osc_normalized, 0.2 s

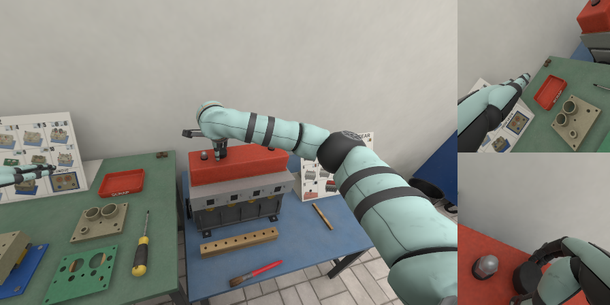R 587 -117 1043, 0 0 -100, 88 -47 0, 50, tips 13 8 105, 20 71 105, 5 71 105. L 438 326 1106, -1 0 -100, -98 21 1, 25, tips 46 -87 63, 22 -120 81, 4 -129 86. Base. Head -14 33. Camera 128 -20 1417, 75 -21 -62, -25 -97 2

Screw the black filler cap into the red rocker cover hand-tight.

[-0.001, -0.006, 0.010, 0.000, 0.016, 0.578, -0.26, 0.000, 0.000, 0.000, 0.000, 0.000, 0.000, 0.000, 0.000, 0.000, 0.000, 0.003, -0.001, 0.000, 0.000, 0.000, 0.40, 0.000, 0.000, 0.000, 0.000, 0.000, 0.000, 0.000, 0.000, 0.000, 0.000, 0.000, 0.000, 0.000, 0.000]
